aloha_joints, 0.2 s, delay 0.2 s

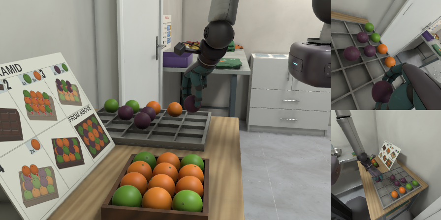R joints 0 42 -2 131 66 -32 -11, 414 -94 952, 0 0 -100, 54 -84 0, 47, tips 15 16 124, 24 78 125, 7 77 125, -10 41 58, -21 41 53. Torso joints 830. Base. Camera 306 929 1205, 18 -95 -27, -98 -19 1
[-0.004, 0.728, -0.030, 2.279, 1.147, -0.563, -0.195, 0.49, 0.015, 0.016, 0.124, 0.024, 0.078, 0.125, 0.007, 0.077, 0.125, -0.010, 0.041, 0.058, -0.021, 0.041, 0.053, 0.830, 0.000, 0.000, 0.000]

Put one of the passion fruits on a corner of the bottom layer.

[-0.008, 0.718, -0.034, 2.281, 1.159, -0.557, -0.210, 0.33, 0.016, 0.028, 0.123, 0.024, 0.073, 0.124, 0.006, 0.071, 0.124, -0.010, 0.042, 0.056, -0.021, 0.042, 0.051, 0.830, 0.000, 0.000, 0.000]
